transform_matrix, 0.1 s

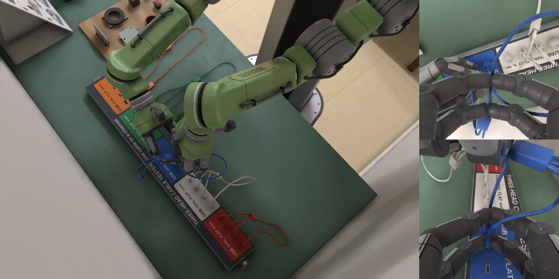R 611 -23 66, 26 82 -51, 96 -25 10, 0, tips 19 -3 143, 18 6 146, -18 7 147, -18 -10 146. L 606 12 138, 12 -9 -99, 57 82 0, 0, tips 18 8 131, 18 -5 132, -18 -7 132, -18 7 132. Base. Camera 829 185 980, -32 -17 -93, -61 79 6
right matrix: 0.041 0.963 0.265 0.611 0.516 -0.247 0.820 -0.023 0.856 0.103 -0.507 0.066; gripper: 0.000; thumb: 0.019 -0.003 0.143; index: 0.018 0.006 0.146; middle: -0.018 0.007 0.147; ring: -0.018 -0.010 0.146
left matrix: -0.815 0.567 0.122 0.606 0.560 0.824 -0.086 0.012 -0.149 -0.002 -0.989 0.138; gripper: 0.000; thumb: 0.018 0.008 0.131; index: 0.018 -0.005 0.132; middle: -0.018 -0.007 0.132; ring: -0.018 0.007 0.132
base: 0.000 0.000 0.000

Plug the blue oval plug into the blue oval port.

right matrix: 0.042 0.963 0.265 0.611 0.516 -0.248 0.820 -0.023 0.856 0.103 -0.507 0.064; thumb: 0.019 -0.007 0.143; index: 0.018 0.004 0.146; middle: -0.018 0.001 0.145; ring: -0.018 -0.005 0.145
left matrix: -0.815 0.567 0.122 0.606 0.560 0.824 -0.087 0.012 -0.150 -0.002 -0.989 0.137; thumb: 0.018 0.001 0.126; index: 0.018 0.006 0.124; middle: -0.018 0.004 0.124; ring: -0.018 -0.005 0.125
